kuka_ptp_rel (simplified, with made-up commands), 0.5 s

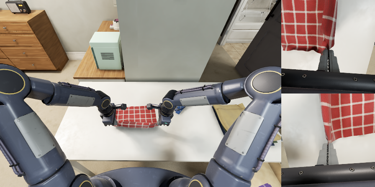R joints 13 42 30 114 -52 41 -37, 414 -108 909, 2 14 -99, 100 1 2, 1. L joints 10 36 18 116 -42 36 -50, 413 148 909, 3 -14 -99, -100 -1 -3, 2. Torso joints 567. Base. Head 0 49. Camera 51 0 1578, 66 0 -75, 0 -100 0

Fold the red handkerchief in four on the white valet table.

R: PTP_REL {A1 -0.14, A2 5.12, A3 1.89, A4 -10.20, A5 3.75, A6 7.46, A7 -7.02}
R: GRIP(0.0)
L: PTP_REL {A1 1.64, A2 3.14, A3 1.40, A4 -7.60, A5 3.25, A6 5.92, A7 -3.97}
L: GRIP(0.0)
SET_torso({t1 -1.4})
